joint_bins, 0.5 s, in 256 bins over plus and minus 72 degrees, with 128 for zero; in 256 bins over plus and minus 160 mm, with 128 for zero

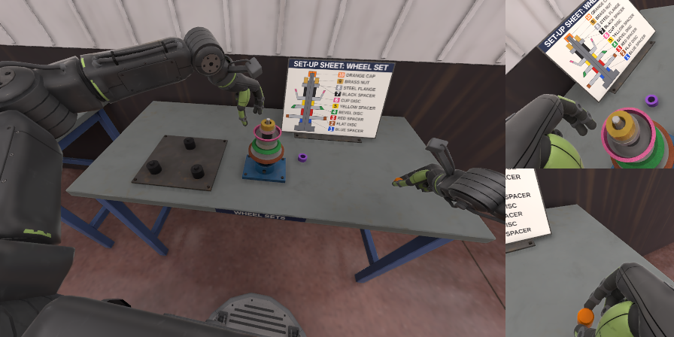R joints 69 78 -81 114 -140 56 -70, 520 -373 899, 36 34 -87, 68 -73 0, 9, tips 15 30 124, 15 63 125, 7 44 70, -10 41 62, -21 40 56. L joints 104 37 -94 91 84 -58 36, 580 97 1039, 1 -11 -99, -92 39 -5, 52, tips 15 -13 124, 23 -80 126, 6 -80 126, -10 -40 65, -21 -39 59. Torso joints 375. Base. Camera 100 12 1342, 66 11 -74, 17 -99 0

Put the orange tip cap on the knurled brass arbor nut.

139 108 136 133 139 146 118 14 128 128 128 128 128 128 128 128 128 128 128 128 128 128 128 132 139 129 149 111 121 180 138 128 128 128 128 128 128 128 128 128 128 128 128 128 128 128 128 128 128 128
